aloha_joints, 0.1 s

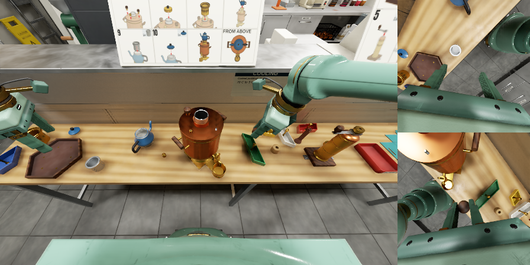R joints 112 56 -104 124 117 -83 29, 424 -193 257, 11 20 -97, 88 -47 0, 25. L joints 112 87 -97 114 135 -120 8, 378 449 283, -1 0 -100, -86 -50 1, 75. Torso joints 321. Base. Head 0 52. Camera 148 0 600, 62 0 -78, 0 -100 0
[1.950, 1.523, -1.686, 1.987, 2.349, -2.088, 0.134, 0.68, 1.948, 0.986, -1.822, 2.168, 2.048, -1.449, 0.504, 0.22, 0.321, 0.000, 0.000, 0.000, -0.001, 0.901]

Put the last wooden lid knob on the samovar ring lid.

[1.950, 1.523, -1.686, 1.987, 2.349, -2.088, 0.134, 0.68, 1.946, 0.854, -1.771, 2.101, 2.126, -1.462, 0.402, 0.00, 0.321, 0.000, 0.000, 0.000, -0.001, 0.901]
